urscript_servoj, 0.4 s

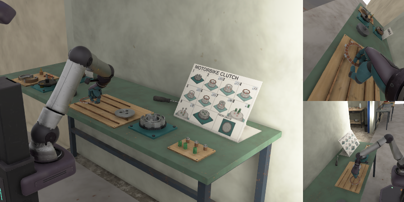R joints 7 32 34 89 21 47 -76, 513 260 36, 0 0 -100, 11 99 0, 5, tips 18 33 106, 18 60 108, 7 44 63, -10 43 56, -22 42 51. Torso joints 540. Base. Camera -635 -1314 787, 66 66 -36, 70 -71 0
servoj([0.1163, 0.5629, 0.5958, 1.5566, 0.3662, 0.8252, -1.3208])
rq_move(243)
set_thumb([0.018, 0.033, 0.106])
set_index([0.018, 0.060, 0.108])
set_middle([0.007, 0.044, 0.063])
set_ring([-0.010, 0.043, 0.056])
set_little([-0.022, 0.042, 0.051])
set_torso([0.540])
set_base([0.000, 0.000, 0.0000])

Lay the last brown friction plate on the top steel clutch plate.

servoj([0.3431, 0.3181, 0.5150, 1.8015, 0.5158, 0.6721, -1.1882])
rq_move(255)
set_thumb([0.018, 0.037, 0.104])
set_index([0.019, 0.055, 0.106])
set_middle([0.007, 0.045, 0.063])
set_ring([-0.010, 0.044, 0.055])
set_little([-0.021, 0.042, 0.051])
set_base([0.000, 0.000, 0.0001])
